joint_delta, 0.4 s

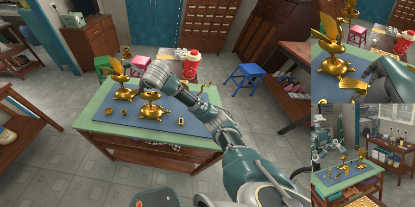R joints 52 27 -44 117 31 -98 83, 561 -15 203, 15 41 -90, 94 -35 0, 23, tips 15 20 125, 15 74 126, 6 44 74, -10 40 66, -21 39 59. Torso joints 647. Base. Camera 130 -16 585, 64 -11 -76, -18 -98 0

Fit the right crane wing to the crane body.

R519507523512529473493499t500500500i500500500m500500500r500500500l500500500 B500500500
